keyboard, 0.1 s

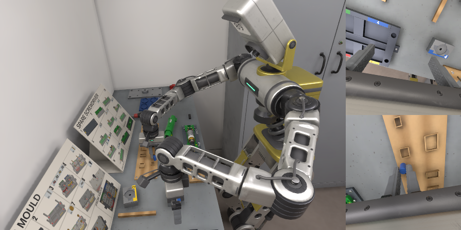R -135 724 828, 0 100 0, -100 0 -4, 13. L -35 606 468, 0 100 0, -14 0 99, 110. Base. Camera 758, -4 52 85, 100 7 0

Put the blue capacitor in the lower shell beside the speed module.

R> r5 x3
